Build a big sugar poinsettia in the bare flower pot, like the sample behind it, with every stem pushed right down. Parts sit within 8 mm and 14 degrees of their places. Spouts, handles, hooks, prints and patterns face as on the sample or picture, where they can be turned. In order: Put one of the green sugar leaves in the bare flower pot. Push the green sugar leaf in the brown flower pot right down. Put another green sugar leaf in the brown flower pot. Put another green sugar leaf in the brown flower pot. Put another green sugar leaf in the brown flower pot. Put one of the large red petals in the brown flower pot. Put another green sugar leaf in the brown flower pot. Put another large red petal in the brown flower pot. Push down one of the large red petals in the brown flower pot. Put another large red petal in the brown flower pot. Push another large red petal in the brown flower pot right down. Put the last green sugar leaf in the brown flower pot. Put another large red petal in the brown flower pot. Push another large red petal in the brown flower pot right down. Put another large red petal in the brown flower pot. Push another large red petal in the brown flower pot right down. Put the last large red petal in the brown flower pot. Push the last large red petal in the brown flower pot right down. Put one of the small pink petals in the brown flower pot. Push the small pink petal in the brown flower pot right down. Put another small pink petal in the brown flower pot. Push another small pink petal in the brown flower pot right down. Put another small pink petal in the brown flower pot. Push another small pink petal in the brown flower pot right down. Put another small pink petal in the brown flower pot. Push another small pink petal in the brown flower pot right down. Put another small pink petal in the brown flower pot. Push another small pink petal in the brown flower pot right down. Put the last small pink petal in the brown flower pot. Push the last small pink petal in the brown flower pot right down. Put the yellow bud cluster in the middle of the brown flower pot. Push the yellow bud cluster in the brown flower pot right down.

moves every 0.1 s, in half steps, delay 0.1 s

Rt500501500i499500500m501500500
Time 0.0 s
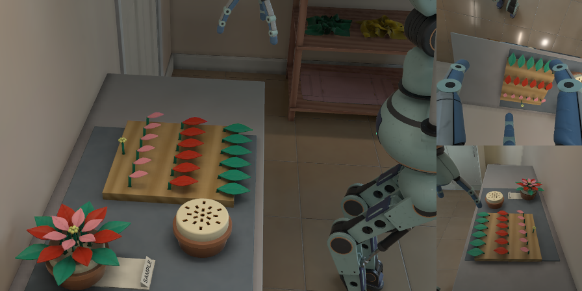C536 R527659601500600500461500408142t500418647i571541647m429541647e610579616

R504504512500506500500t500512500i490494500m510494500
R510512531498514499500
R520522563498526499500t500510499i491495499m509495499
R530532592496540499500t500507499i491495499m509495499
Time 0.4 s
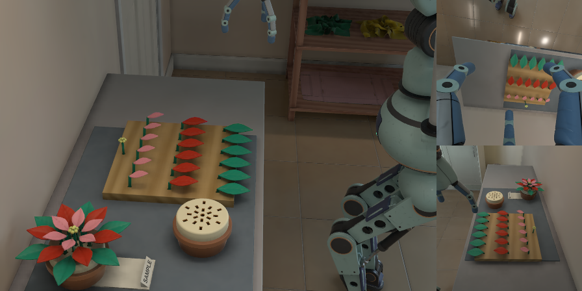C536 R528661605501600499454500411126t500429647i561535647m439535647e611579617

R537538609496548499500t500506500i490495500m510495500
R539542616496550499500t500505500i490494500m510494500
R538542618496552499500t500506500i489494500m511494500
R538542618496552499500t500507500i490494500m510494500
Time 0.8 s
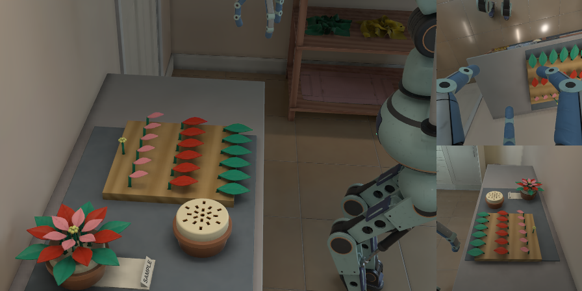C536 R536669629501600495426497433104t500437647i550529647m450529647e616577623

R539542616498550499500t500508500i490494500m510494500
R539542616498550499500t500508500i490494500m510494500
R541542617498552499500t500509500i490494500m510494500
R540544619497552501500t500509500i490494500m510494500
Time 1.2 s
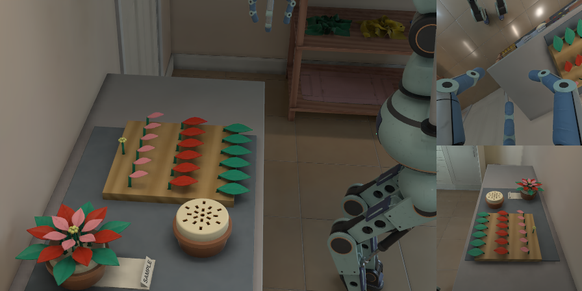C536 R544678654499600492406496466079t500446646i538522647m462522647e616578628

R540544619497552501500t500510500i491495500m509495500
R540544619497552501500t500512500i496497500m504497500
R539542616497552501500t500512500i497498500m503498500
R539542616499550502500t500501500
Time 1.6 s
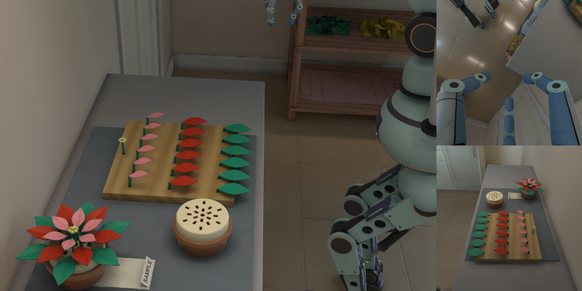C536 R552688680494599490400495505057t500459647i530517647m470517647e613581638

R541544617499550504500t500505499i490494497m510494497
R541544617499552504500t500505500i499500500m501500500
R539542616499552504500t500509498i492495497m508495497
R537542615499552504500t500503500i504502501m496502501
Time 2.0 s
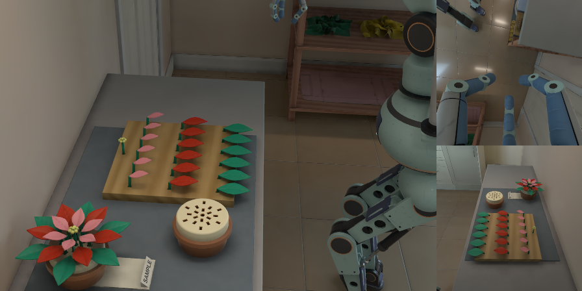C536 R560697706488599491410493543045t500466646i525514646m475514646e610587651

R539544616501552504500
R539544616501552504500i505503502m495503502
R539544614501550504500
R539544616501552503500
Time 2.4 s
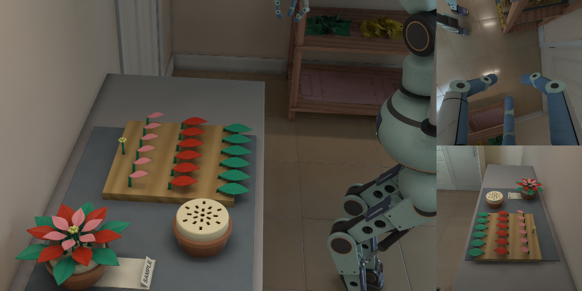C536 R568707731482598495433492574048t500468646i527516646m473516646e610597667

R537542615503552503500
R536542613502550505500
R534540606502548505500
R529536596503542503500
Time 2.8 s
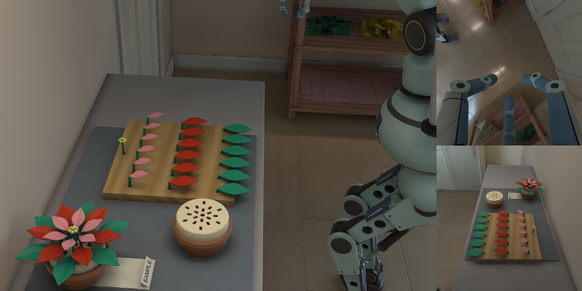C536 R576716757479598502466491594048t500468646i528516647m472516647e612610683

R522528574503534503500
R514520550504524501500
R507510528504512501500
R500504511502504501500
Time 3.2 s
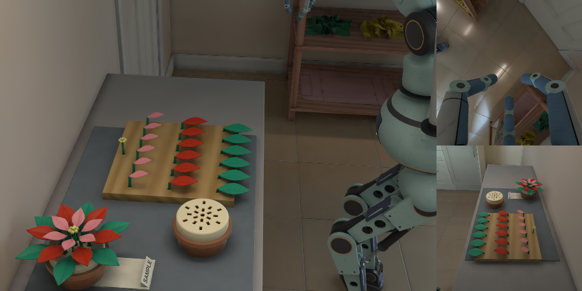C536 R580721771479597508489489599048t500468646i528516647m472516647e615621692

hold
hold
hold
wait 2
B500501500
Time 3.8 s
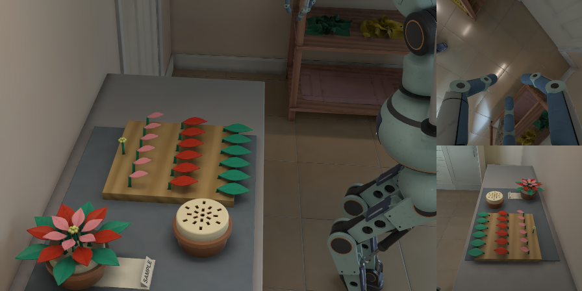C536 R580721772479597509490489599048t500468646i528516647m472516647e615622692

B499504501
B499506502
B498509503
B498511504
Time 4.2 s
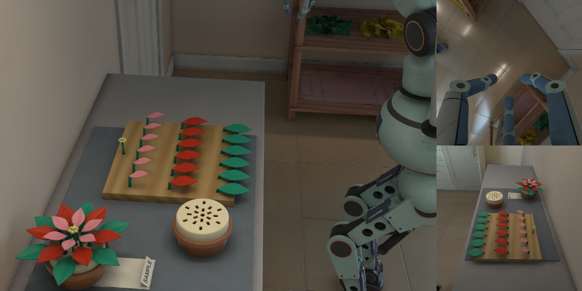C536 R579721770479597509489489599048t500468646i528516647m472516647e615622691

B498514505
B497516505
B497518506
B496520507
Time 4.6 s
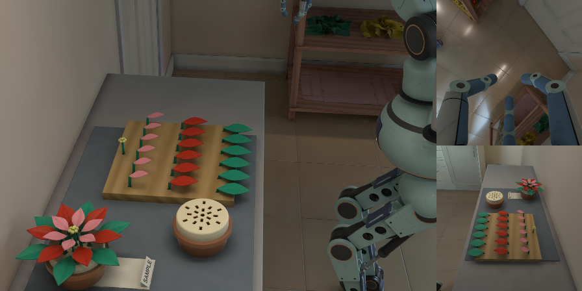C536 R575722763479597509488489599048t500468646i528516647m472516647e612622685

B496522508
B495524508
B495526508
B495528509
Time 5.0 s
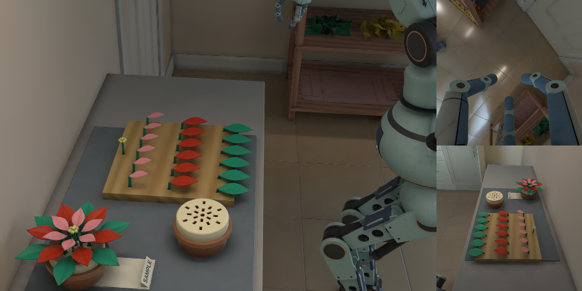C536 R570722752478597508485489598048t500468646i528516647m472516647e609622675

B495530510
B494532511
B494533511
B493534512
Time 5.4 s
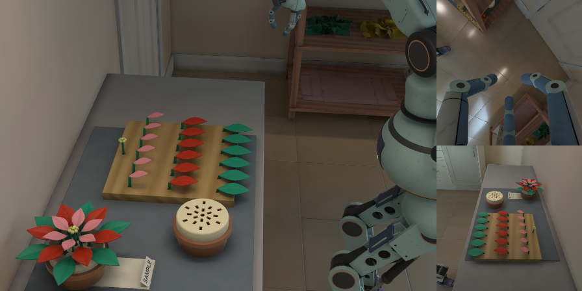C536 R563722736478597507482489598048t500468646i528516647m472516647e604622661

B493535512
B493536512
B493538512
B493538513
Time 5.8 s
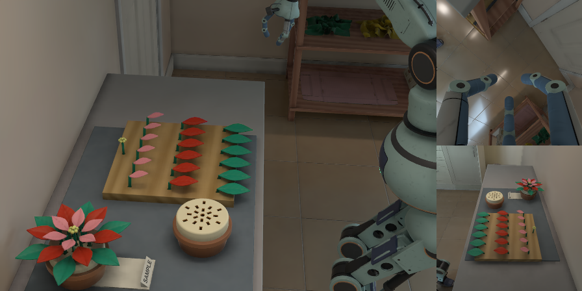C536 R555722718478597507479489597048t500468646i528516647m472516647e599622644

B493539513
B492540513
B492540513
B492540514
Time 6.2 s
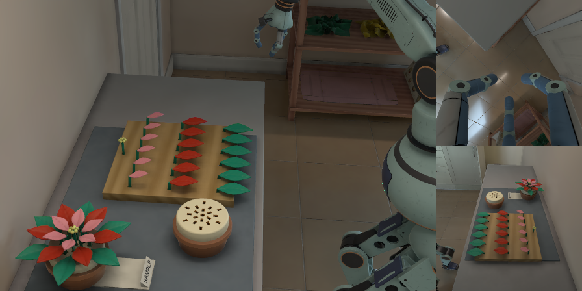C536 R548722697478597506475489596048t500468646i528516647m472516647e595622626

B493540514
B493540513
B492540513
B492539513
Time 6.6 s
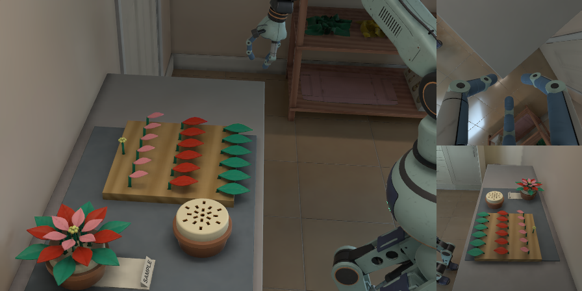C536 R541722676477597505471489595048t500468646i528516647m472516647e591622606

B493539513
B493538513
B493537513
B493537513
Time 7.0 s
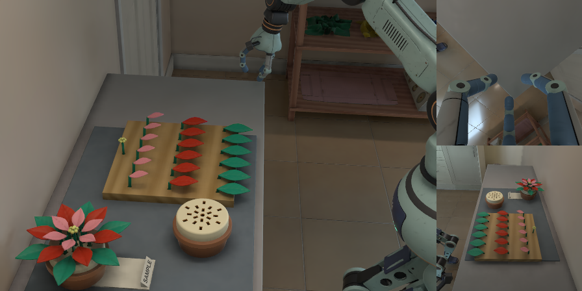C536 R535722655477597504467489594048t500468646i528516647m472516647e588622587

B493535512
B493534511
B494532510
B494531510
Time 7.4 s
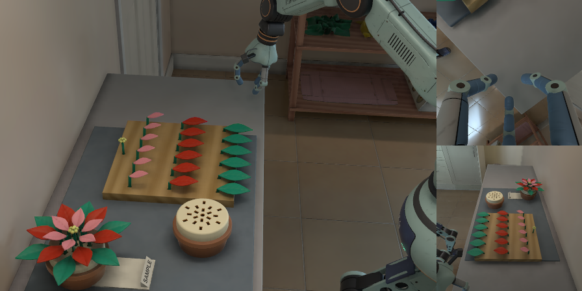C536 R530721636477597503464489593048t500468646i528516647m472516647e585622570

B495530510
B495528510
B495526509
B495524508
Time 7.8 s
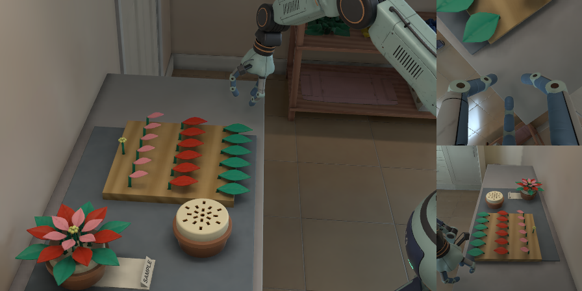C536 R527721620477597502461488591048t500468646i528516647m472516647e584622555

B496522507
B497520507
B497518506
B497515505
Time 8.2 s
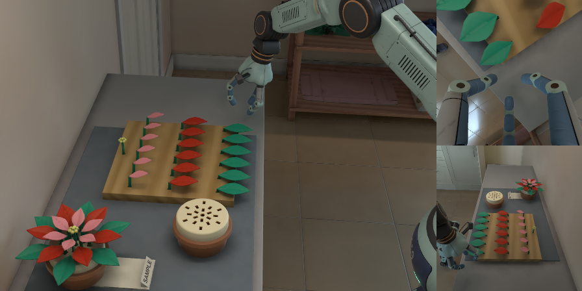C536 R525721608477597502459488591048t500468646i528516647m472516647e583622544

B497513504
B498510504
B499508503
B499506502
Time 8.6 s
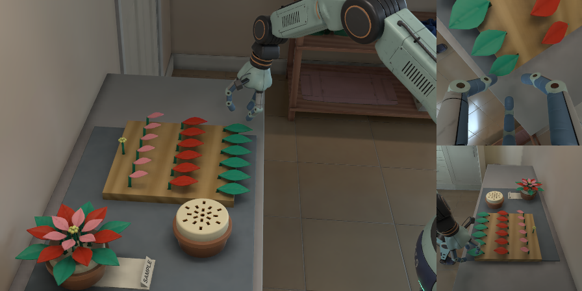C536 R524721601477597502458488590048t500468646i528516647m472516647e583622538

B499504501
hold
hold
hold
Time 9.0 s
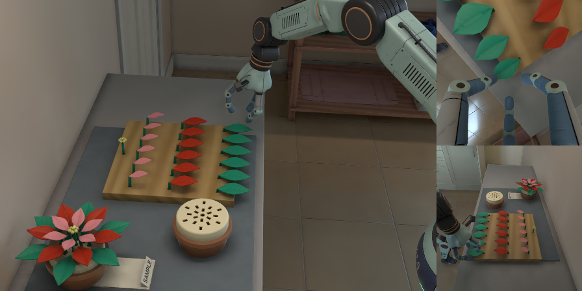C536 R524721600477597502458488590048t500468646i528516647m472516647e583622536

hold
hold
R495504490
R492510482500498500500
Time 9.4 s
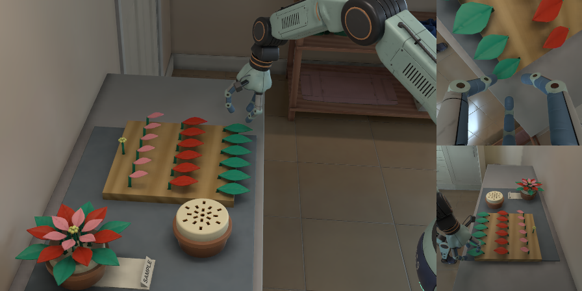C536 R524722600477597502458489590048t500468646i528516647m472516647e583622536

R490512480
R491510484500498500500
R495506490
hold
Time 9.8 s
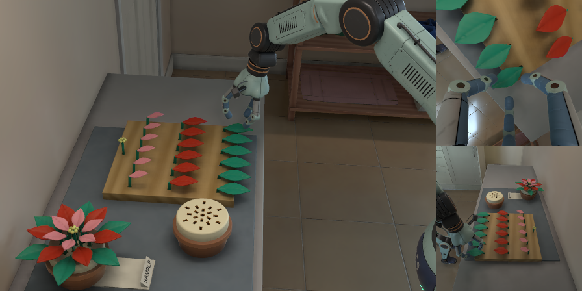C536 R522724596477597501456488589048t500468646i528516647m472516647e582621534

hold
hold
R498510499500498500500
R498522499500496500500
R500528500500496500500
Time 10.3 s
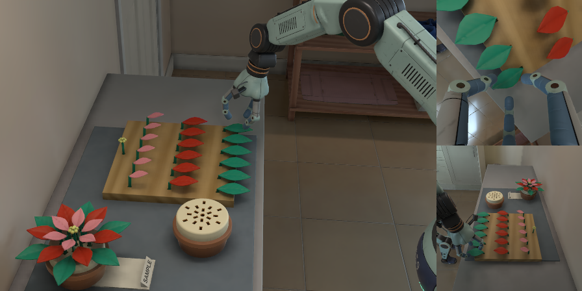C536 R522725595477597501456488589048t500468646i528516647m472516647e581622534

R500526500
R496520501500498500500
R493510502
R491504501
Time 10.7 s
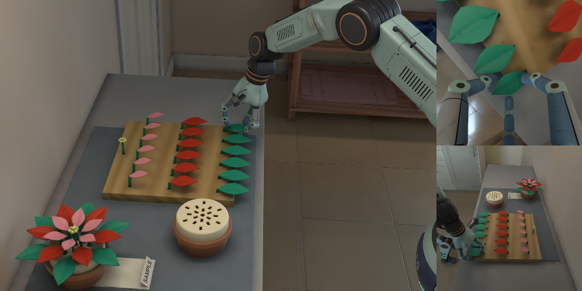C536 R521730595477597500454489588048t500468646i528516647m472516647e580625535

R489502500
hold
R498502499
hold
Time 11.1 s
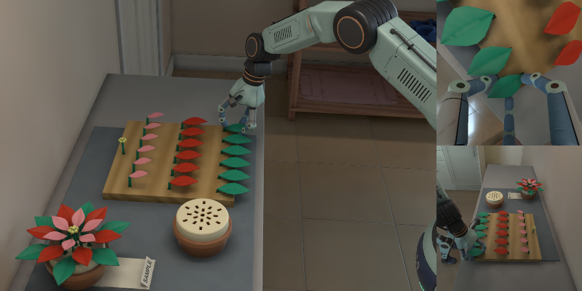C536 R519731596477597500454489588048t500468646i528516647m472516647e580627536

hold
Rt500503501m503499500
hold
Rt500503500
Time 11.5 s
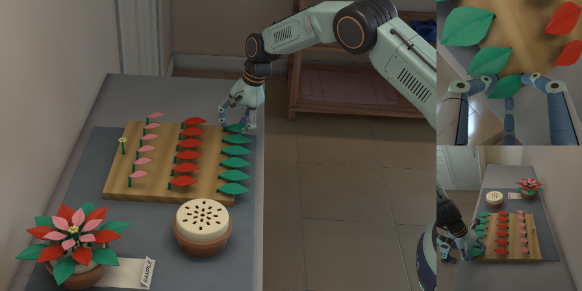C536 R519731596477597500454489588048t500468646i528516647m473516647e579627536

Rt500503500m503498500
Rt500504499
Rt500505499m502497500
Rm503496500
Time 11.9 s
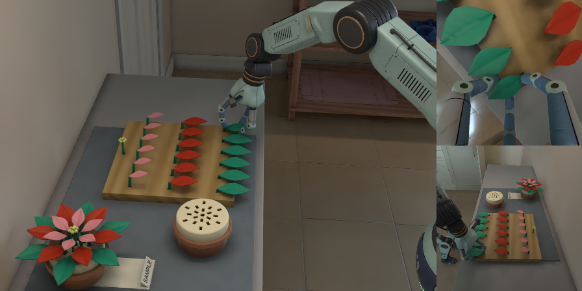C536 R520731596477597500454489588045t500471647i528516647m475515647e580627536

Rt500500499m502498500
Rt500497501m501500500
Rt500495501m501501499
Rt500497501
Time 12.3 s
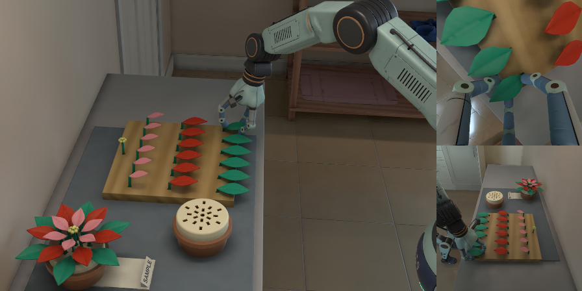C536 R519731596477597500454489588041t500473646i528516647m477512647e580627536

Rt500499500
Rt500501500
hold
R502496501501500503500
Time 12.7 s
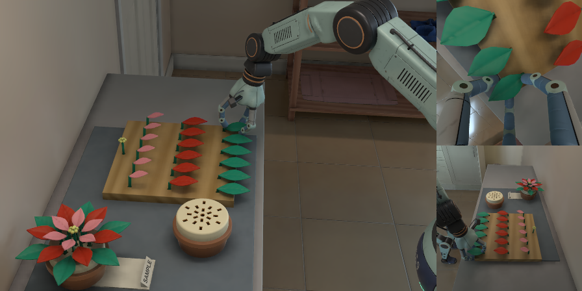C536 R519731596477597500454489588043t500471647i528516647m477513646e580627536

R504494499500500506500
R504492499
R504490499
R502482501t500502499
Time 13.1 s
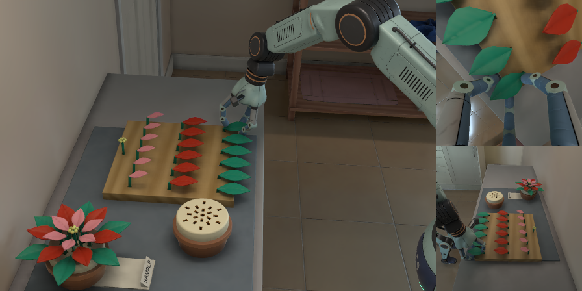C536 R520730595474597500454487588043t500471647i528516647m477514646e581625535

R500474500m500499501
R500472500t500503499m501498501
R502476501t500501500m500499500
R500486500t500499500
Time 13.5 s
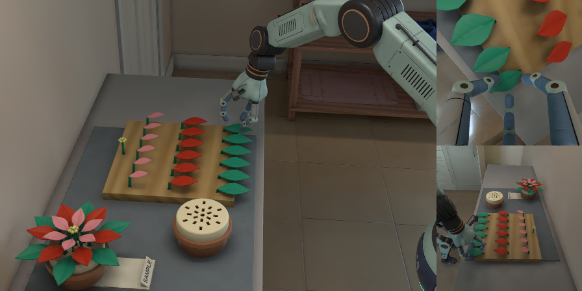C536 R520725595474597500454487588042t500473646i528516647m477513647e581622534

hold
R500500500m500501500
hold
Rt500495501m495504500
R502502501501502498500
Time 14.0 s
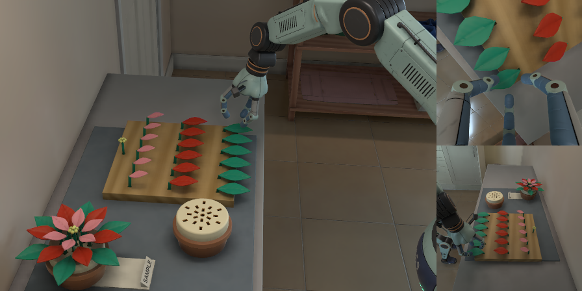C536 R520723595474597500454487588042t500472646i528516647m477513647e582621534

R504504499501504496500
R504502499t500499500
R502500501m499500500
hold
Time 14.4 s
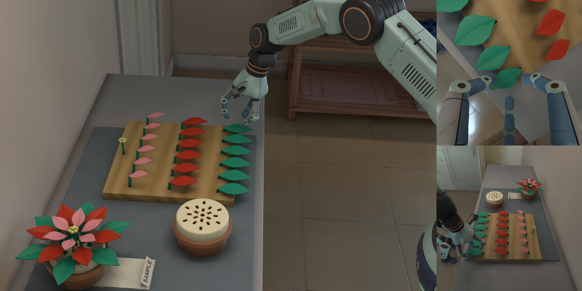C536 R521723595476597501455488589049t500467647i528516647m472516647e582621534

hold
R501512498498498499500
R503522497499498497500
R503528499499498497500
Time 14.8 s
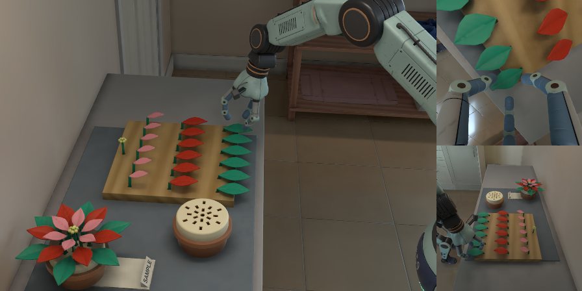C536 R521725595476597500455488588049t500467647i528516647m472516647e582622534

R501526498
R498520499
R493510502
R490504503
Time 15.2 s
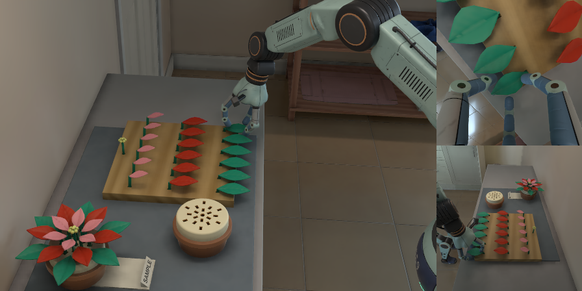C536 R521730595477597500454489588049t500467647i528516647m472516647e580625535

R489502500
R494502500
hold
R500500500
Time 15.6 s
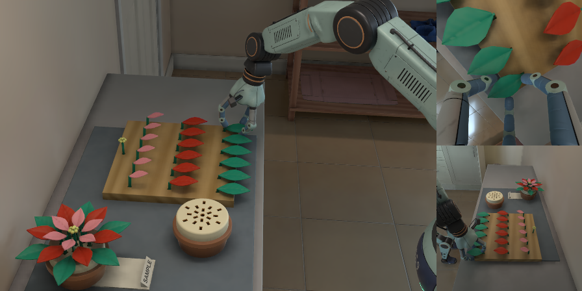C536 R520731595477597500454489588049t500467647i528516647m472516647e580627536

hold
Rt500504500m503499500
hold
Rm503498500
Rt500502500m503498500
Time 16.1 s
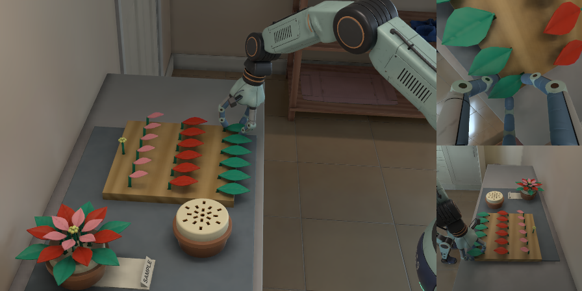C536 R520730595477597500454489588046t500470647i528516647m474516647e580627536

Rt500503499m502497500
Rt500504499m502497500
Rt500504498m503496499
Rt500504498
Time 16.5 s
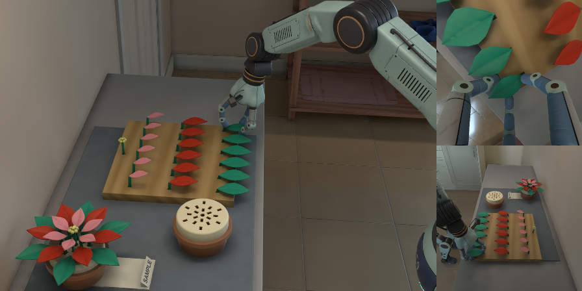C536 R520730595477597500454489588045t500471647i528516647m474515647e580627536

hold
Rm504496499
hold
hold
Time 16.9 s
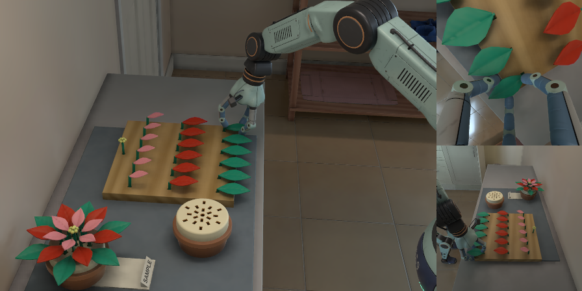C536 R520730595477597500454489588043t500473646i528516647m475515647e580627536

R500498500
R500496500
R502492501
R503488499
R503482499
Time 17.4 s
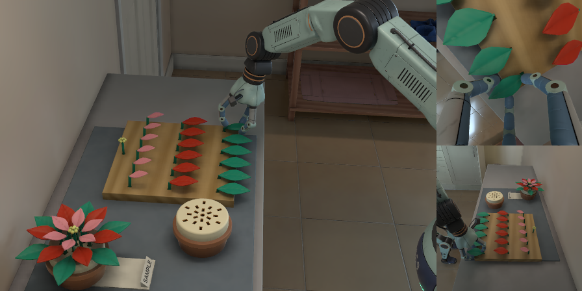C536 R520729596477597500454489588043t500473646i528516647m475514647e580626535

R502476501
R500474500
R500476500
R500486500
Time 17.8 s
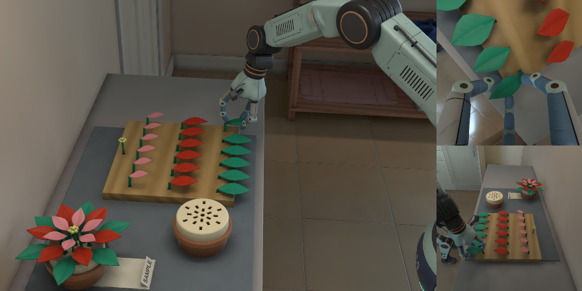C536 R520725595477597500454489588043t500473646i528516647m475514647e581623534

R500494500
hold
hold
R498484495500492500500
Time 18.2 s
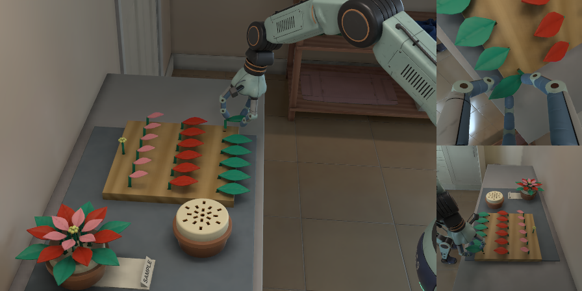C536 R520723595477597500454489588042t500473646i528516647m476514647e581622534

R496468488500482500500
R489468472500460500500
R482480457500438500500
R474486448500426500500
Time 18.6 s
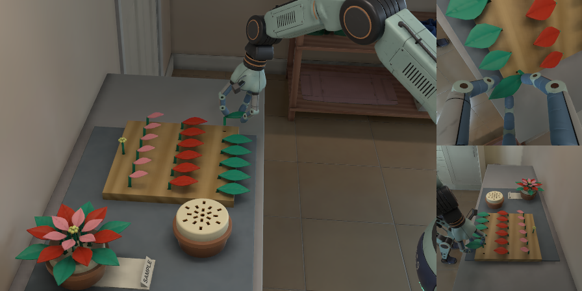C536 R519718592477597497441489580042t500473646i528516647m476514647e581620533

R472488443500422500500
R468488442500422500500
R465488438500420500500
R461488437500422500500
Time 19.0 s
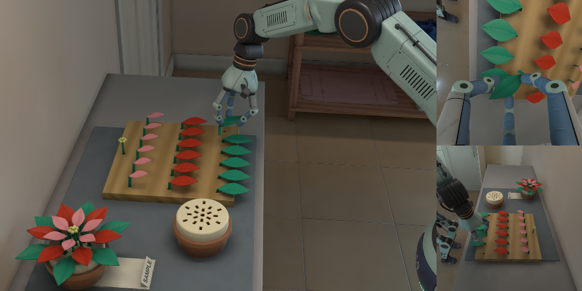C536 R513715580482597485407488535042t500473646i528516647m476514647e578621530

R459488432498422499500
R458488429499420497500
R456488427500420500500
R455488420500420500500
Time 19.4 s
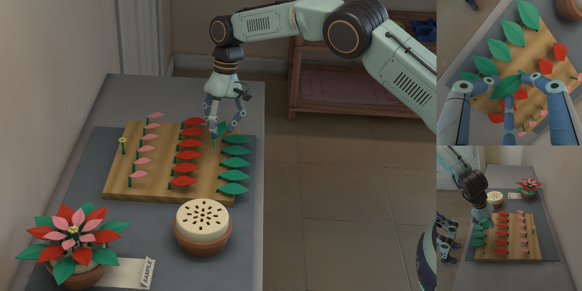C536 R506712565494597478403489477042t500473646i528516647m476514647e571625525

R456488416500422500500
R457488414500422500500
R457488412500422500500
R458488406500422500500
